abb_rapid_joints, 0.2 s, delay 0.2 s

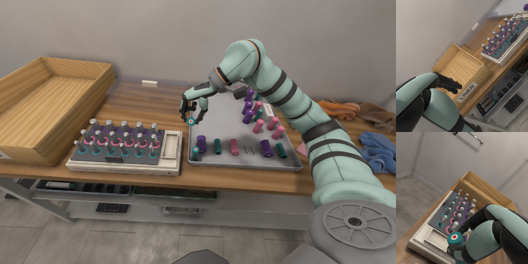R joints 53 66 -15 114 -110 96 151, 463 -192 997, -15 15 -98, 56 83 5, 11, tips 13 23 104, 13 54 105, 5 38 53. L joints -24 102 57 99 141 -87 11, 439 431 1094, 0 0 -100, -87 50 0, 81, tips 13 10 103, 18 -89 104, 3 -90 105. Torso joints 182. Base. Head -27 37. Camera 177 -39 1298, 58 -36 -73, -44 -89 9
T_ROB_R: MoveAbsJ [53.0,65.9,-14.9,114.3,-109.8,95.8,151.0], vmax, fine, tool0;
T_ROB_R: g_MoveTo 10.7;
T_ROB_R: Set_thumb [13.4,22.7,104.1];
T_ROB_R: Set_index [13.3,54.4,105.1];
T_ROB_R: Set_middle [5.3,37.5,52.7];
T_ROB_L: MoveAbsJ [-23.5,102.0,57.4,99.0,141.5,-87.2,10.7], vmax, fine, tool0;
T_ROB_L: g_MoveTo 80.6;
T_ROB_L: Set_thumb [12.7,10.4,103.3];
T_ROB_L: Set_index [17.8,-89.0,104.3];
T_ROB_L: Set_middle [3.4,-89.5,105.2];
Set_torso [181.6];
Set_base [0.0,0.0,0.0];
Set_head [-27.0,36.8];

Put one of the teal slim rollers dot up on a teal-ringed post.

T_ROB_R: MoveAbsJ [63.2,50.3,-23.7,100.4,-110.3,95.6,160.4], vmax, fine, tool0;
T_ROB_R: g_MoveTo 0.0;
T_ROB_R: Set_thumb [14.3,33.4,101.3];
T_ROB_R: Set_index [14.6,44.3,102.0];
T_ROB_R: Set_middle [5.3,37.6,52.6];
T_ROB_L: MoveAbsJ [-23.5,101.9,57.4,99.0,141.5,-87.3,10.7], vmax, fine, tool0;
Set_base [0.0,0.2,0.0];
